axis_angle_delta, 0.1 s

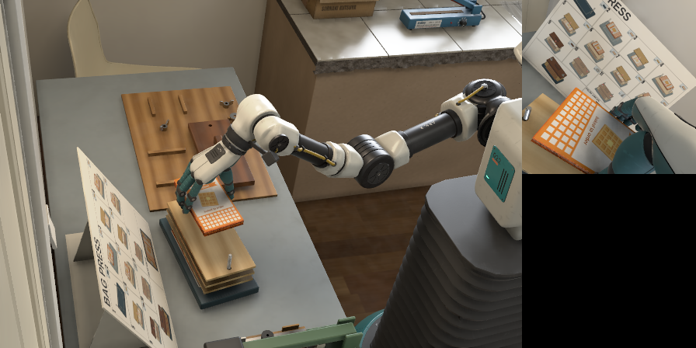R 737 -129 174, -1 0 -100, 99 14 -1, 91, tips 15 -4 125, 21 103 125, 4 100 126, -12 103 122, -28 97 106. Base. Camera 1101 905 1251, -31 -68 -67, -94 32 12

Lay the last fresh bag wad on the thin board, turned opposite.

position: 0.0 0.0 0.0; rotation: 0.97 0.24 0.06 0.1; gripper: 7.6; thumb: 0.0 1.3 0.2; index: 0.0 -0.6 0.2; middle: 0.0 -0.8 0.0; ring: 0.0 0.0 0.0; little: 0.0 0.1 0.0
base: 0.2 2.7 -1.4
